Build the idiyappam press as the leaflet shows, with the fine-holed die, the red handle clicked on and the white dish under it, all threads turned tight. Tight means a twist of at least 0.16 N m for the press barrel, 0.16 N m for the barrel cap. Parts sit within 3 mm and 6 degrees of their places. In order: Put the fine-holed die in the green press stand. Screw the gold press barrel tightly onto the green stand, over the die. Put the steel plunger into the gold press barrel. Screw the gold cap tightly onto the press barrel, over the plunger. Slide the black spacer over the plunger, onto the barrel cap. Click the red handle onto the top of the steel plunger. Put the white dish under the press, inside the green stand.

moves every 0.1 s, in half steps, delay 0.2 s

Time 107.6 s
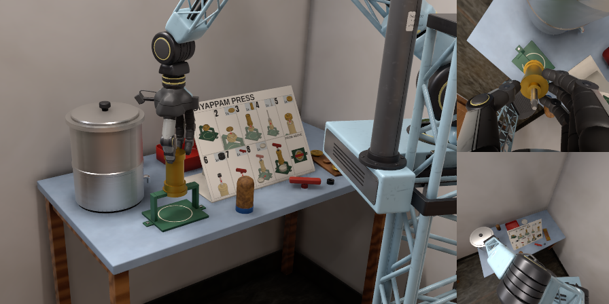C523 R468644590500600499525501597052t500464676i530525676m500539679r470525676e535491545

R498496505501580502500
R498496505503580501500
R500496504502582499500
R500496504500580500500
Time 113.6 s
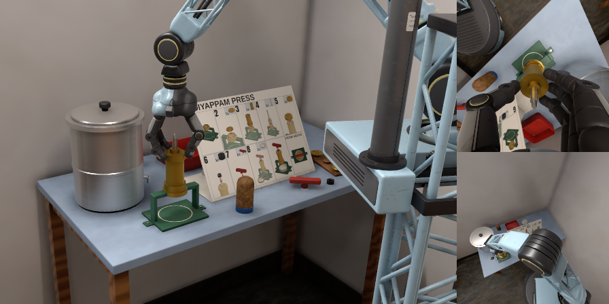C523 R469645591500600500402500518052t500464676i530528677m500539678r470525676e543490567

R496498500501580502500e483500459
R494498500501580502500
R494498500500580500500
R494498502500580500500
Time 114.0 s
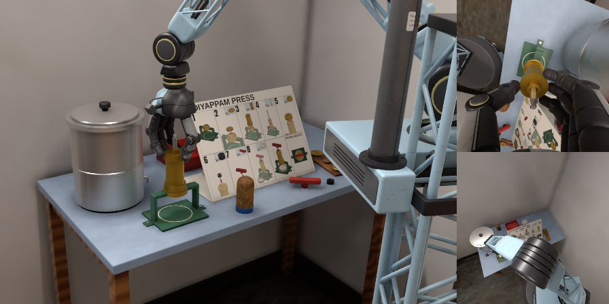C523 R469645590500600500429500570052t500463676i530527676m500538678r470525676e540490559

R494498502500580500500
R493498503503580501500
R493498503503582501500
R493496503501582502500
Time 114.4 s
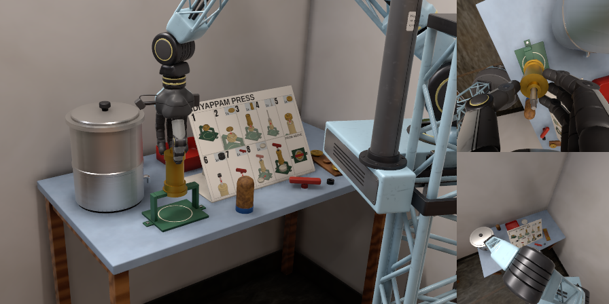C523 R469645590501600499479501598052t500464676i530527676m500539678r470525676e537490552

R493498505500580500500
R496498506500580500500e481512460
R496498506501580502500
R496496506501580502500
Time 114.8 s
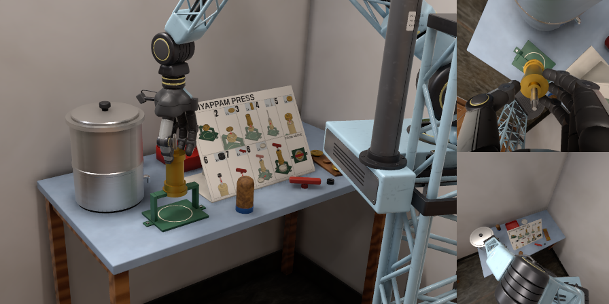C523 R468645590501600499538500593052t500464676i530527676m500539679r470525676e534492544

R496496506500572500500
R496498506500564500500
R499496507501556502500
R499496507503550501500t500517495m500481496r500498499
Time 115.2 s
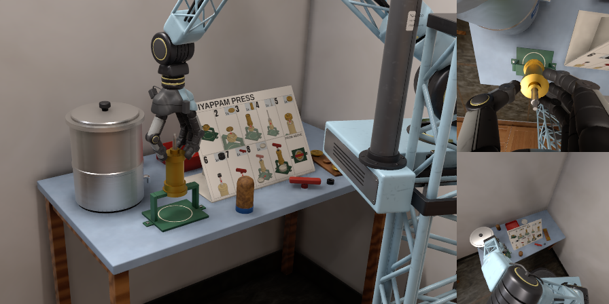C523 R468645590500600499581500559052t500465676i530527676m500540679r470526676e530494536

R499496507502544499500
R500496506500540500500
R500496506501536502500
R500496506501532502500
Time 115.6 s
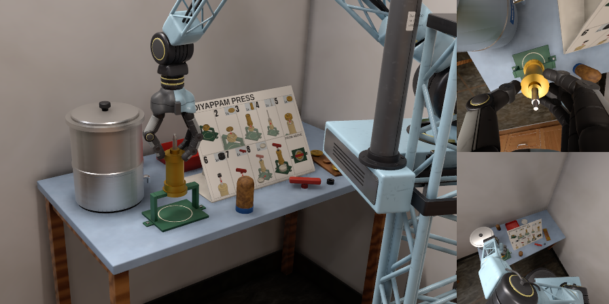C523 R467645590500600500595500530052t500465676i530527676m500540679r470525676e528496531

R500496506500532500500
R500496506500530500500
R500496504501530502500
R502496504501532502500
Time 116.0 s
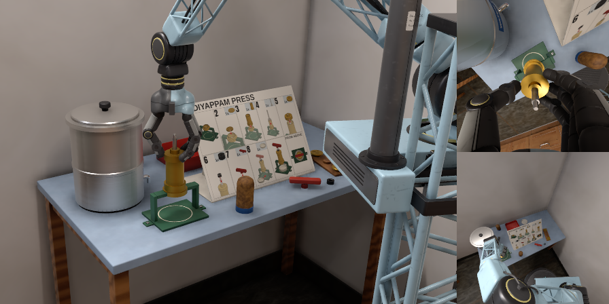C523 R467645590500600499600500503052t500465676i530527676m500540679r470526676e527498528

R502498504500532500500
R502498504500530500500t500518495i500497500m500479496r500496500e492510482
R502496504501524502500
R501498502501516502500
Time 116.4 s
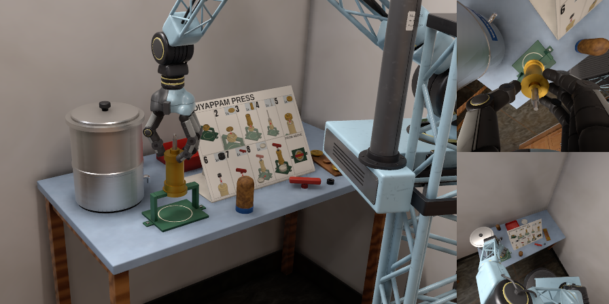C523 R467645590500600500598500481051t500466675i530527676m500540679r470526676e526499526

R501498502500512500500
R500498500500512500500r500494498
R500498500500512500500
R500498500500510500500
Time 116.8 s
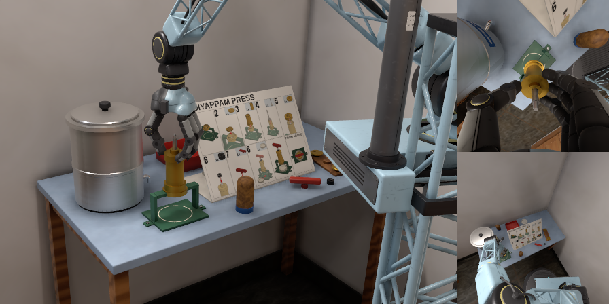C523 R467645591500600500595500470050t500466675i530525676m500540679r470527677e525501523

R500498500500512500500
R500498500501512502500
R500498500501512502500
R500498500500512500500
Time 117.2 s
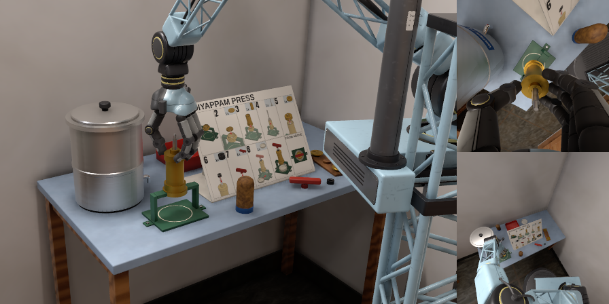C523 R467645591500600500593500464050t500466675i530525676m500540679r470527677e524501522

R500498500500512500500
R500498500500512500500
R500500500500498500500
hold
